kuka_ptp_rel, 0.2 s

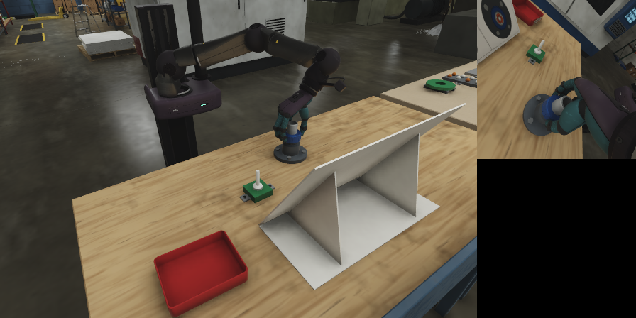R joints -69 76 -80 64 37 93 99, 545 250 936, 1 0 -100, -3 -100 0, 52, tips 15 12 124, 24 78 125, 6 80 126, -10 40 66, -21 39 59. Torso joints 661. Base. Camera 1182 -215 1374, -76 33 -56, 42 91 -4

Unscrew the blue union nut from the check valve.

PTP_REL {A1 -0.27, A2 -0.11, A3 0.00, A4 0.47, A5 -0.03, A6 -0.55, A7 -0.31}
GRIP(37.6)
SET_thumb({thumb_x 0.3, thumb_y -4.1, thumb_z 0.3})
SET_index({index_x -0.7, index_y 5.9, index_z 0.3})
SET_middle({middle_x 0.1, middle_y 5.7, middle_z -0.4})
